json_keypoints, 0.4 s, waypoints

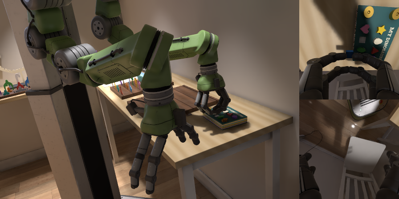R 415 -368 120, 0 0 -100, 29 96 0, 126, tips 19 -94 133, 18 94 134, -18 95 134, -18 -94 134. L 455 67 43, 6 -9 -99, 78 63 -1, 11, tips 18 14 131, 18 -13 131, -18 -5 131, -18 6 131. Base. Camera 593 -839 454, -36 87 -34, 93 33 -16
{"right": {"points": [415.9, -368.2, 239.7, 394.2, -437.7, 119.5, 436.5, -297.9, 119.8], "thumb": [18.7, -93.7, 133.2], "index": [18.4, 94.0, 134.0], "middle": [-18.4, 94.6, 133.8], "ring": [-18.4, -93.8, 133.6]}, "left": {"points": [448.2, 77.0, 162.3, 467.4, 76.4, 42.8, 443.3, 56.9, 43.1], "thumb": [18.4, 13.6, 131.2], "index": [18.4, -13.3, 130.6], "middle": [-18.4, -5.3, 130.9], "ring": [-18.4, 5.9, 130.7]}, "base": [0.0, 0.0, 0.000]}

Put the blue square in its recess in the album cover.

{"right": {"points": [415.5, -368.1, 240.1, 393.9, -437.8, 120.0, 436.2, -297.9, 120.1], "thumb": [18.7, -93.6, 133.2], "index": [18.4, 93.6, 133.6], "middle": [-18.4, 93.7, 133.7], "ring": [-18.4, -94.1, 133.5]}, "left": {"points": [458.7, 118.1, 150.4, 473.8, 114.8, 30.9, 458.1, 102.4, 31.0], "thumb": [18.4, 5.7, 126.2], "index": [18.4, 0.8, 122.6], "middle": [-18.4, 8.7, 121.9], "ring": [-18.4, -8.1, 121.8]}}
